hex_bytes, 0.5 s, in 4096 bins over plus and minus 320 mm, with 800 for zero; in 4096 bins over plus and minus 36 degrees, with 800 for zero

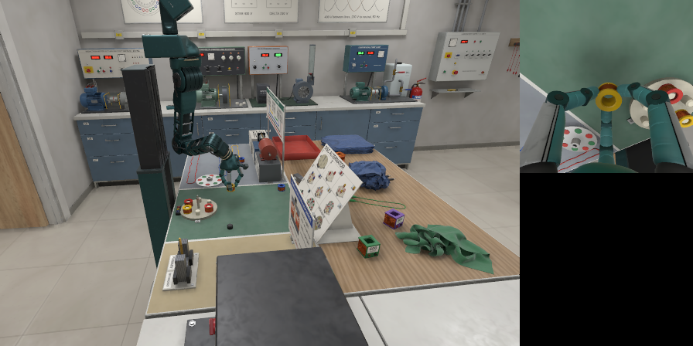R -143 663 1275, 1 100 1, -88 2 -47, 33, tips 0 -22 152, 24 14 152, -22 13 151. Base. Camera 752, 0 42 91, 100 1 0

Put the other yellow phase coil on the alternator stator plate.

7FDA0782B7F5818C45E088008008007FA806800800803800800800800
